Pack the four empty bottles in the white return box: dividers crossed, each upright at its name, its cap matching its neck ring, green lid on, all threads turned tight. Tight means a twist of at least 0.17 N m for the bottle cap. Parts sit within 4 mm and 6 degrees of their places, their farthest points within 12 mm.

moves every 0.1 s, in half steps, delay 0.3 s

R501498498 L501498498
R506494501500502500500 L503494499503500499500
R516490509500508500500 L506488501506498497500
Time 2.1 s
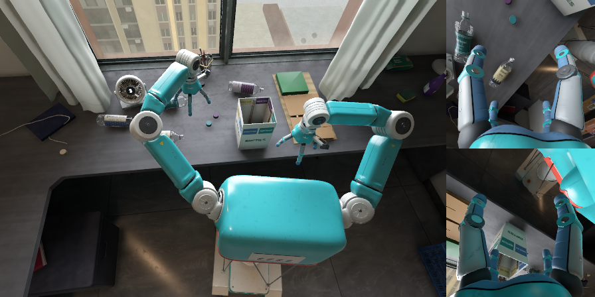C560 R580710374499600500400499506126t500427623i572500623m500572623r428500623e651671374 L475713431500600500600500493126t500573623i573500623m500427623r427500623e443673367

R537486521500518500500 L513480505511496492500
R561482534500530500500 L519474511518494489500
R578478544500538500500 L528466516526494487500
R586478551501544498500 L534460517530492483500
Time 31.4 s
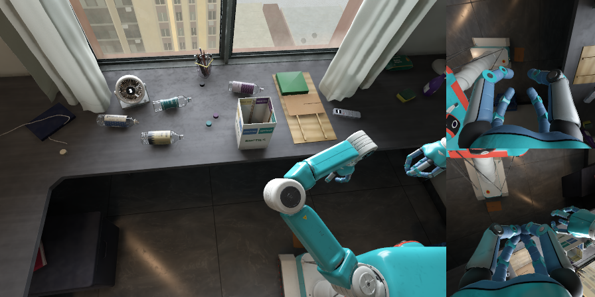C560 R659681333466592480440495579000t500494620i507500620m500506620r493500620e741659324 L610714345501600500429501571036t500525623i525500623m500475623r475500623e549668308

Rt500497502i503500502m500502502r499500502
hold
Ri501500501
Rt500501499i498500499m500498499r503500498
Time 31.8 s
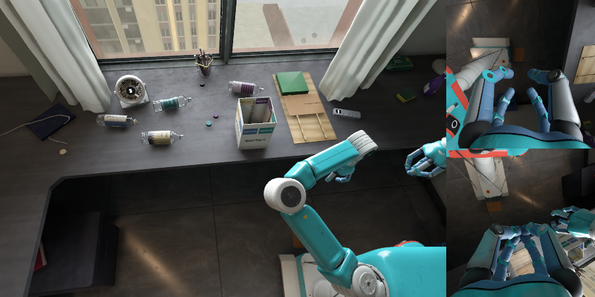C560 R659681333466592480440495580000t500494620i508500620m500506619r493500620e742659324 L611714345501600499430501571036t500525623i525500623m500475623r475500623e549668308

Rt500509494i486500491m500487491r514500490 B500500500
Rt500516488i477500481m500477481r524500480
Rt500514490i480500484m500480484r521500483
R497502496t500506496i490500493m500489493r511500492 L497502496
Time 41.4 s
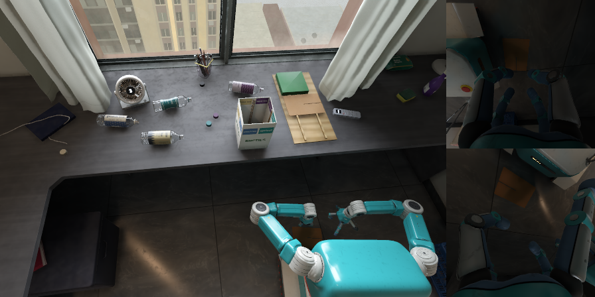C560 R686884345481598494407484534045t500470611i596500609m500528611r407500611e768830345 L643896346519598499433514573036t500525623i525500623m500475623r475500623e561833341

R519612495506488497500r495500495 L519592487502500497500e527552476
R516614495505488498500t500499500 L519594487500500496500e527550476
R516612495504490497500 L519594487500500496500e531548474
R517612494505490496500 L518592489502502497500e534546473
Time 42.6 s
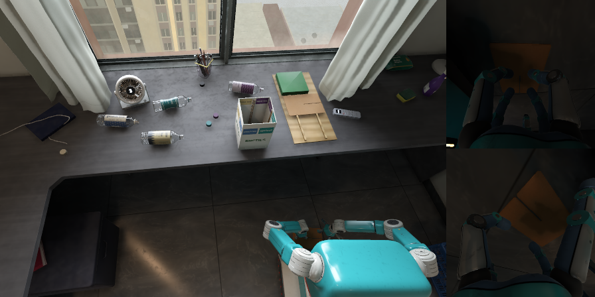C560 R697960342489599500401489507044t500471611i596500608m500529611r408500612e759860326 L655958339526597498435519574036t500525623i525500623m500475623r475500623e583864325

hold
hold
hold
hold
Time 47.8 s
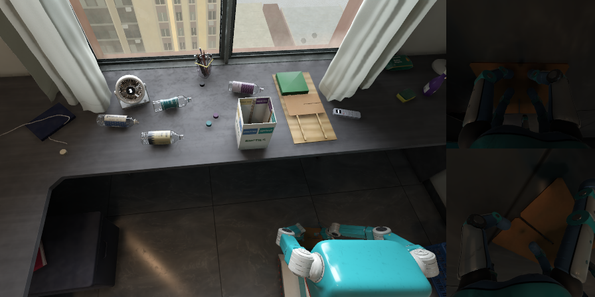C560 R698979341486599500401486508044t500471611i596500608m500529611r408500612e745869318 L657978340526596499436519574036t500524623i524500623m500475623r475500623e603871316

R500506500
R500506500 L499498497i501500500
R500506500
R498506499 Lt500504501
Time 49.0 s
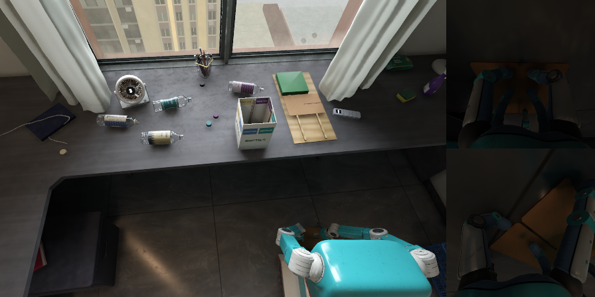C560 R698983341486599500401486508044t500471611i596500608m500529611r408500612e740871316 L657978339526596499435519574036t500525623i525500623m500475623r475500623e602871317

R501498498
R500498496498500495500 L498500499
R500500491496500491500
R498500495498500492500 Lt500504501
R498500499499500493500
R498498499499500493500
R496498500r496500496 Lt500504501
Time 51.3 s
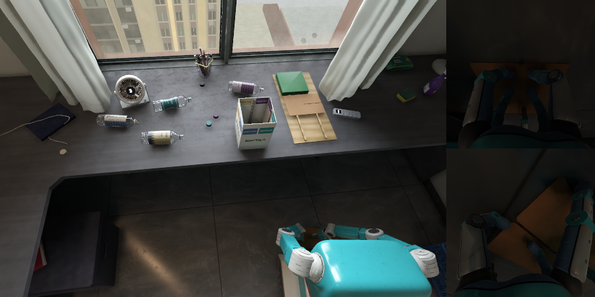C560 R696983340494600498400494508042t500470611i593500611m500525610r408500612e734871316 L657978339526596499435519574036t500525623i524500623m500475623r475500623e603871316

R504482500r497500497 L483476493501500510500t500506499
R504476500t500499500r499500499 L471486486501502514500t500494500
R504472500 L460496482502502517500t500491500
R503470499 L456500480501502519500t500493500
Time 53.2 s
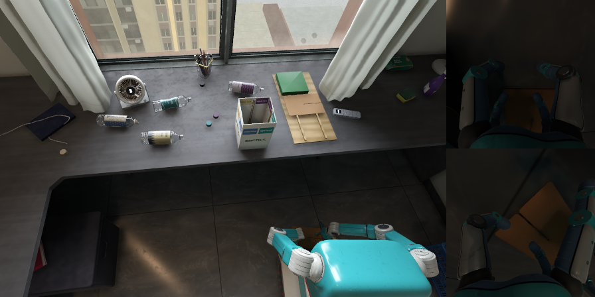C560 R698973340494600498400494508047t500470613i595500609m500530613r404500609e748867321 L639975332500600500434500575070t500542623i542500623m500459623r459500623e590870318

Rt500486498m500513498
hold
Ri498500500
R501498498500502500500t500506499i493500500m500495500r506500500
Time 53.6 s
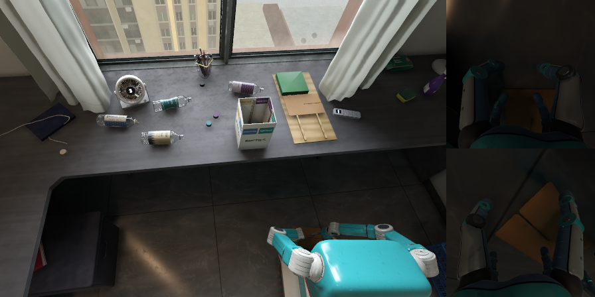C560 R698973340494600498400494508122t500434625i576500622m500568624r424500622e748867321 L639975332500600500434500575070t500542623i542500623m500459623r459500623e590870318

R501496498500508500500t500512500i488500500m500488500r512500500 L500498500
R502494497500518500500t500511500i489500500r512500500
R500494496500532500500t500509499i490500499m500490499r511500499 L500500500
R499494493498542499500t500507500i490500500m500490500r511500500
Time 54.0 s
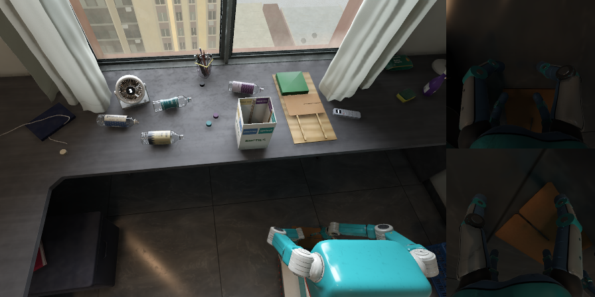C560 R698973340494600498401494508126t500429624i571500624m500571623r428500623e748867321 L639975332500600500434500575070t500542623i542500623m500459623r459500623e590870318

R501494489497550501500t500505500i489500500m500489500r511500500
R501494489497554501500t500505500i489500500m500488500r512500500e512508484
R503496490498556499500t500506500i489500500m500489500r512500500e509508484 L500498500
R500496491498556499500t500507500i489500500m500489500r512500500 L500500500
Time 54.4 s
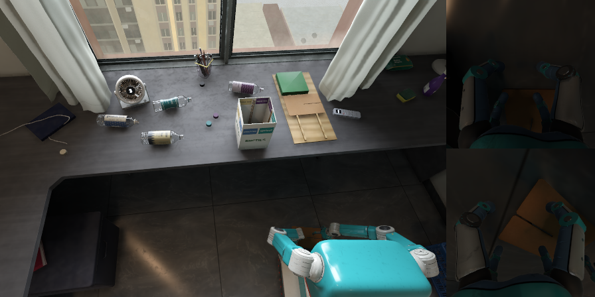C560 R698972339494600498405494530102t500442623i557500623m500557623r443500623e749868319 L639975332500600500434500575070t500542623i542500623m500459623r459500623e591870318

R501500489497554501500t500508500i488500500m500489500r511500500
R500498491497554501500t500508500i495500500m500495500r505500500 L500500500
R500498491497556501500t500509500i495500500m500495500r504500500 L500502500
R500500491497556501500t500510500i497500500m500497500 L500502500500502500500
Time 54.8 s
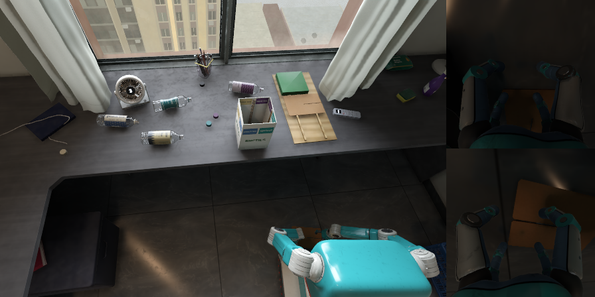C560 R698972336493600499425495566082t500449623i545500623m500544623r457500623e752870315 L639976332500600500434500575070t500542623i542500623m500459623r459500623e591870318

R500500491497554501500t500504499i491500498m500491498r509500498 L500500500
R500500491497554501500t500501500i499500500m500499500r501500500 L500500500
R500502491497554501500t500505499i494500499m500494499r506500499e499510477 L500502500
R501502489497554501500t500503501i502500501m500502501r497500501 L501502498
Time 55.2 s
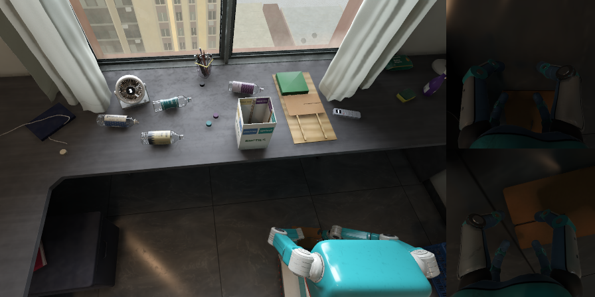C560 R698972335492600499458497591065t500460623i538500624m500538623r463500623e753873309 L639977332500600500435500576070t500542623i542500623m500459623r459500623e591870317

R500502491497556501500t500502500i502500500
R501504489495556502500 L500500500
R502504492495554502500m500502500
R500504491497554501500 L500500500
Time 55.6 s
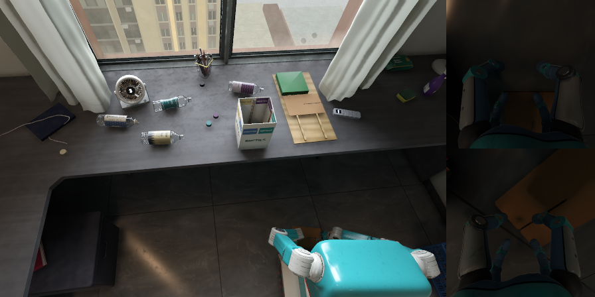C560 R698973333491600500498500600055t500465623i533500623m500533623r468500623e753875303 L639977332500600500435500576070t500542623i542500623m500459623r459500623e592871317

R500506491497554501500
R500508491497554501500e490508476
R499508493497550501500 L500498500
R501508494497544501500
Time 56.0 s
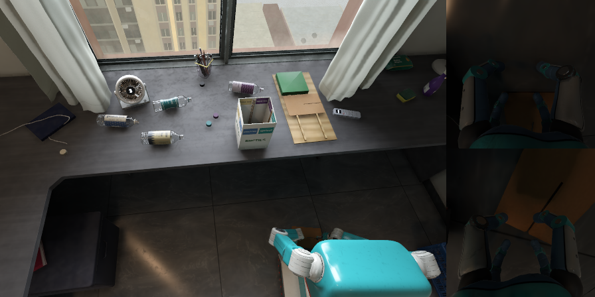C560 R699974331490600500539503592058t500464623i536500623m500535623r465500623e751878296 L639978332500600500435500576070t500542623i542500623m500459623r459500623e593871317

R501506494497530501500 L500498500
R500502496497518501500
L500498500
R500498500
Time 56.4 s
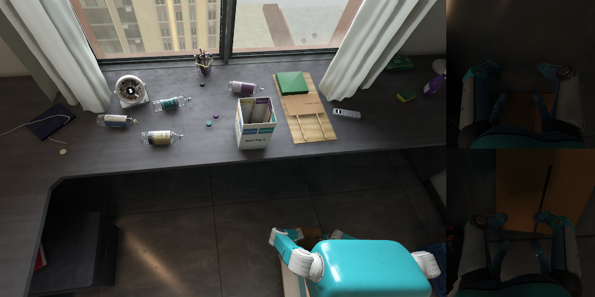C560 R699976329490599501570506571059t500464623i536500623m500536623r465500623e749880291 L639978332500600500435500576070t500542623i542500623m500459623r459500623e593871317

L500498500
hold
hold
R498500499 L500500500
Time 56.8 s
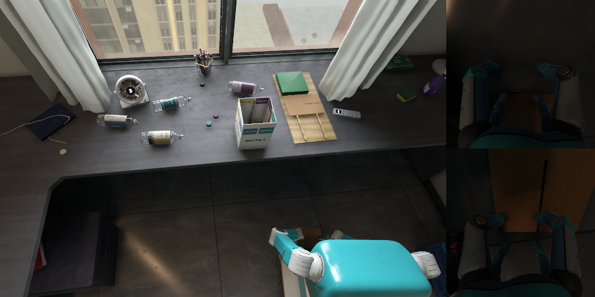C560 R699977329490599501575507565059t500464623i536500623m500536623r465500623e748880290 L639978332500600500435500576070t500542623i542500623m500459623r459500623e593871317

R498502499 L498500499
R499506497 L499502497
R500508496 L499504497
R499506497 L499504497
R498504499 L498502499
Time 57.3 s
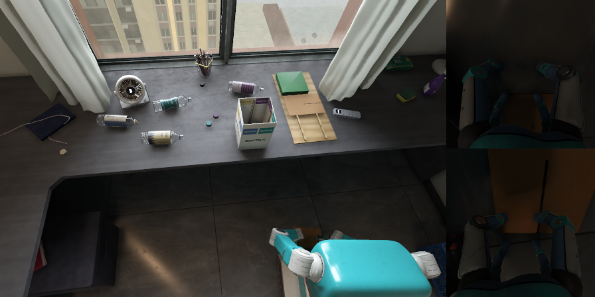C560 R699978329490599501575507566059t500464623i536500623m500536623r465500623e747880290 L639979332500600500435500576070t500542623i542500623m500459623r459500623e593871316

hold
hold
hold
hold
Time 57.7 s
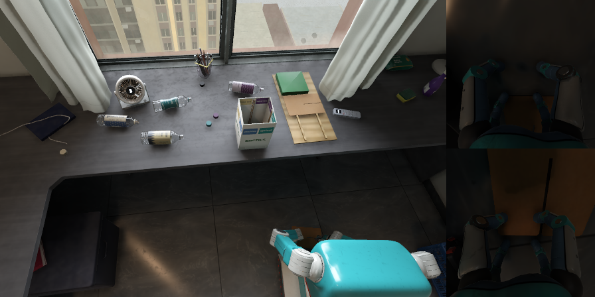C560 R698980328490599501575507566059t500464623i536500623m500536623r464500623e746880290 L638980332500600500435500576070t500542623i542500623m500459623r459500623e594872316

L500498500
L500500500
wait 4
L500498500502500501500
Rr499500500 Lm500499500
hold
Rm500499500
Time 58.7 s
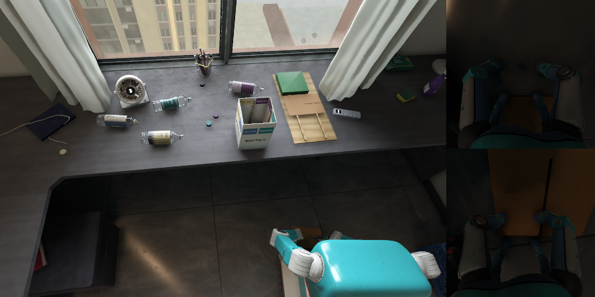C560 R698980328490599501575507566059t500464623i536500623m500536623r464500623e746880291 L638980332500600500435500576070t500542623i542500623m500459623r459500623e594872316

hold
R501498498
hold
hold
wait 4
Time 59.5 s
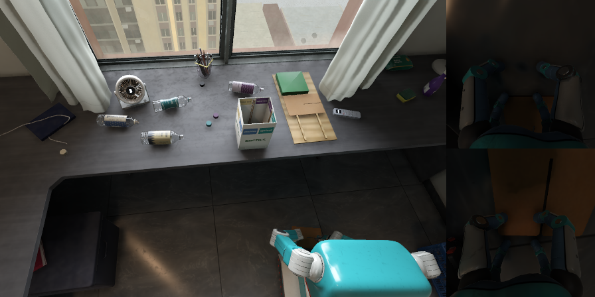C560 R698980328490599501575507566058t500464623i536500623m500536623r464500623e746880290 L638980332500600500435500576070t500542623i542500623m500458623r458500623e594872316

R500498500
R497498501500502500500
R495498502
R493498501
R493498501
R493498501
R493498501r501500500
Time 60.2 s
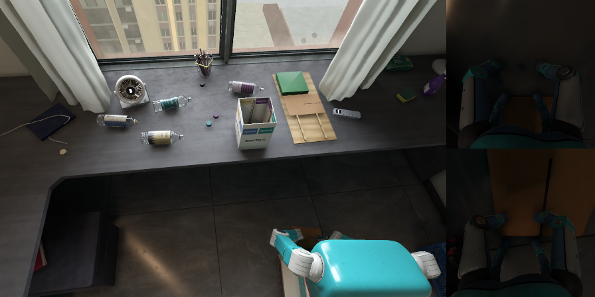C560 R698980328490599501576507565058t500464623i536500623m500535623r464500623e746880290 L638980332500600500435500576070t500542623i542500623m500458623r458500623e594872316

R493498501 Lm500499500
hold
R497498501
Rm500501500
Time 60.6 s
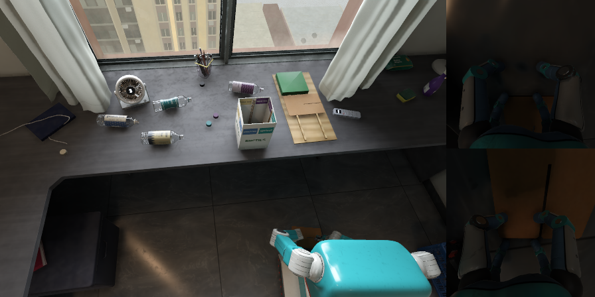C560 R697980328490599501576507565058t500464623i536500623m500535623r463500623e744880291 L638980332500600500435500576070t500542623i542500623m500458623r458500623e594872316

Rr502500499
Lm500499501
Rr501500500
hold
R498498499
R497498498
R494500499 Lm500498500
R493500501m500499500
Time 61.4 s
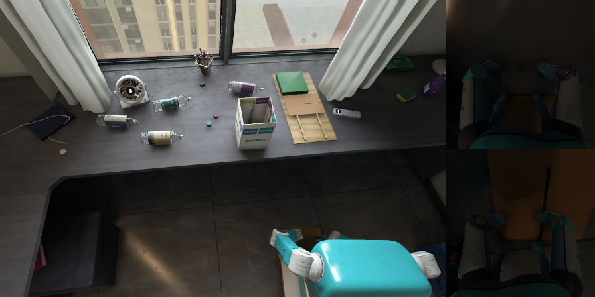C560 R696980328490599501576507565059t500464623i536500623m500536623r464500623e744880291 L638980332500600500435500576070t500542623i542500623m500459623r458500623e594872316

R500498500 L501500498
hold
hold
hold
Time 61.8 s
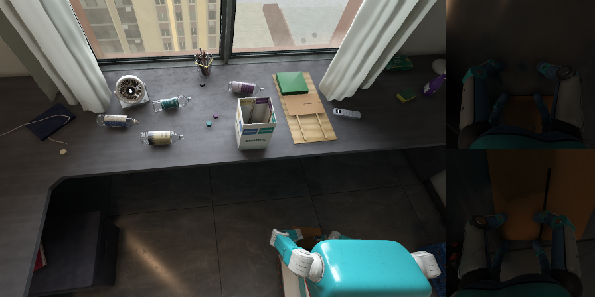C560 R696980328490600501576507565059t500464623i536500623m500536623r464500623e743880291 L638980332500600500435500576070t500542623i542500623m500458623r458500623e594872316

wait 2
R498500499502498501500
R498500499501498503500m500499501
R498498499502498505500
R500496500500500509500m500498501r501500501 L501498498
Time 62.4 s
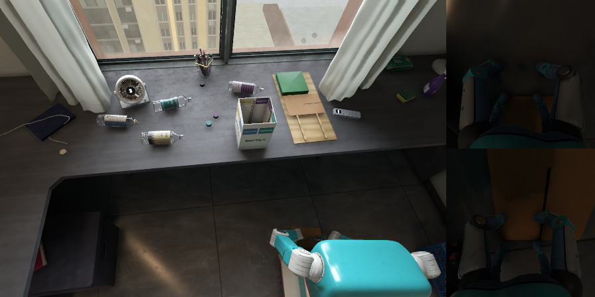C560 R696980328490599501576507565059t500464623i536500623m500536623r464500623e744880291 L638980332500600500435500576070t500542623i542500623m500458623r459500623e594872316

R500494500500500512500
R500494500500500512500
R500492500502500513500m500498500
R500488500502500513500r501500499
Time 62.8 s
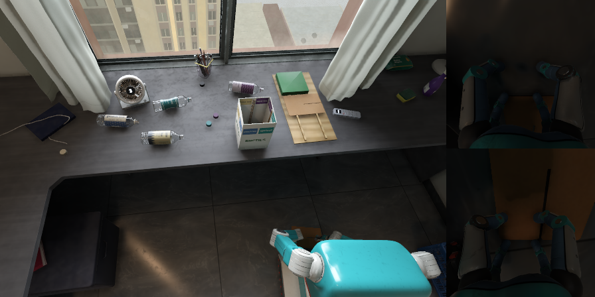C560 R696979328486599501575510566059t500464623i536500623m500536624r464500623e745880290 L638980332500600500435500576070t500542623i542500623m500458623r459500623e594872315

R498484499500500512500m500497499r501500499
R500482500499500513500 Lr499500500
R498482499499498513500
R498482499500498512500m500497499
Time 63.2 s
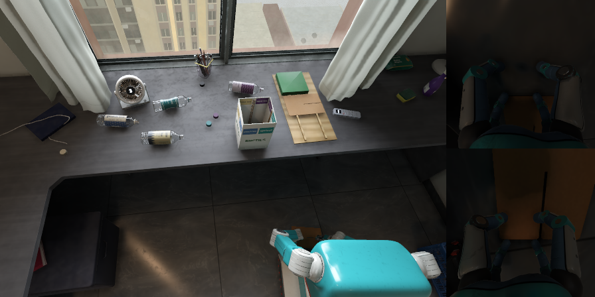C560 R696978328478597502574516566059t500464623i536500623m500537624r464500624e749880288 L638980332500600500435500576070t500542623i542500623m500459623r459500623e594872315

R497486501501500507500
Rm500496498
hold
Rm500495499
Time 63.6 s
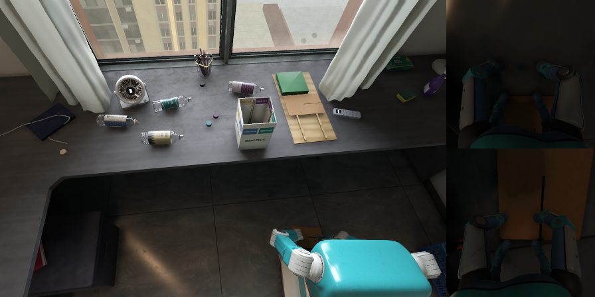C560 R696974328470595502572522566060t500464623i536500623m500537624r464500623e754880287 L638980332500600500435500576070t500542623i542500623m500459623r459500623e594872315

Lm500497500
R497492501503500504500 Lr498500501
R495486502502500508500
R495480502500502512500m500494499
R494476499501500514500r502500499
R494472499502500517500
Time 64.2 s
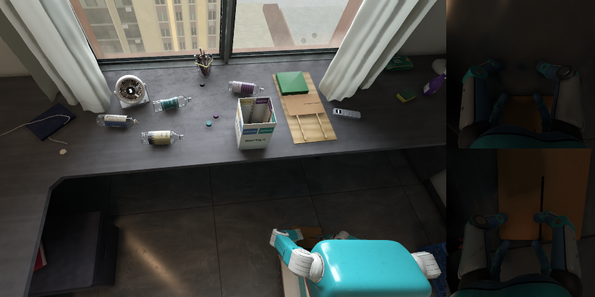C560 R696974328468595502572522566060t500464623i536500623m500537623r464500623e755879286 L638980332500600500435500576070t500542623i542500623m500459623r459500623e594872315

R493470501501500519500
R493468501501500519500r503500500 Lm500497501r497500500
R491466500502498522500m500494499
R489466499502498522500 L503498499
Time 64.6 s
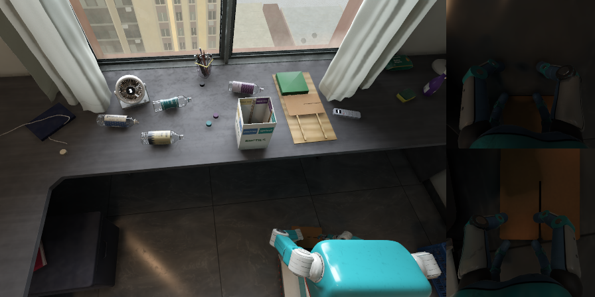C560 R696969328460592503570528566060t500464623i536500623m500537623r464500623e760878285 L638980332500600500435499576070t500542623i542500623m500459623r459500623e594872315

R488468500502500522500m500493500
R487468499502500522500
R487470499502500522500r504500500
R485472498501498519500e515492506 Lm500496500r496500500
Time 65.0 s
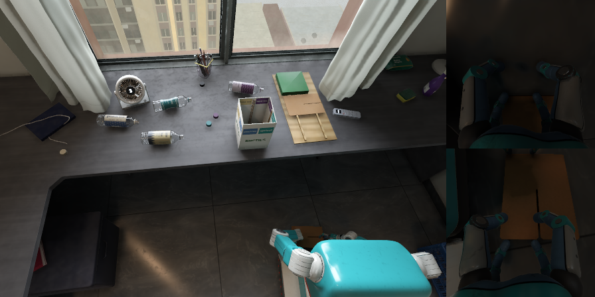C560 R695963328448585504565537566060t500464623i536500623m500537623r464500623e766877283 L638980332500600500435500576070t500542623i542500623m500459623r459500623e594872316

R485474498501498519500m500493499
R485478498500500516500m500492499r504500500
R486482497501500514500
R488486498500498512500 L504496500
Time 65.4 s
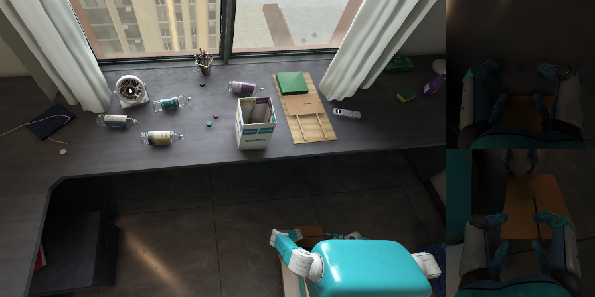C560 R694957329437577505560544567059t500464623i536500623m500537623r464500623e771875283 L638980332500600500435500576070t500542623i542500623m500459623r459500623e594872316

Lr495500500
Rm500498500 L504498500
R493498501m500500501
Rm500501501 Lm500495501
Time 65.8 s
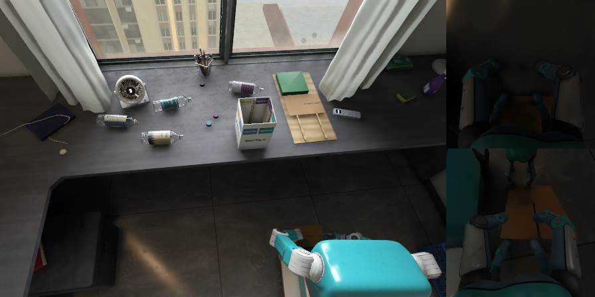C560 R693953328430571506556549567054t500464623i536500623m500532622r464500623e772874282 L638980332499600500435499576069t500542623i542500623m500459623r459500623e594872316

R491496500500500504500m500502501 L505498498
R488492500501500507500m500503501
R487486499499502511500m500504501
R485484498500502512500m500505501
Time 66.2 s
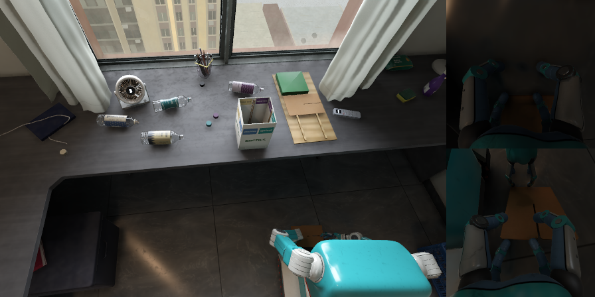C560 R693952329430571505555550567053t500464623i536500623m500530622r464500623e772874282 L638980332499600500435499576070t500542623i542500623m500459623r459500623e594872316

R485482498502500513500m500506501r504500500 Lm500494500
R486482501501500514500m500507501
R486482501499500513500m500508501 Lr495500501
R487482499499500513500 L507496499
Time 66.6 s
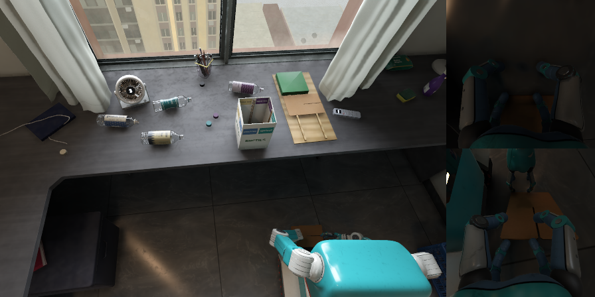C560 R692950329426567506552553567053t500464623i536500623m500531622r464500623e773874282 L638980332499600500435499576069t500542623i542500623m500459623r459500623e594872316

R487484499500500512500m500507501
R489488499501500510500 L507498499
R489492499501500507500m500505501 Lr494500500
Rm500503501r500500501 Lm500495501
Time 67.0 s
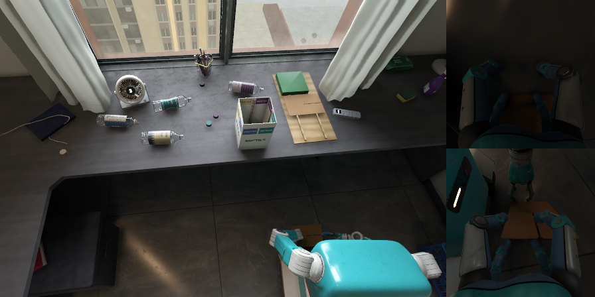C560 R690946329420560506547557567058t500464623i536500623m500536623r466500623e773874280 L638980332499600500435499576070t500542623i542500623m500458623r459500623e594872316

Rm500498500r498500501 L505498498
Rm500496499r497500501
Rr496500501
R496498500501502503500
R497496501502502508500m500499500r496500502
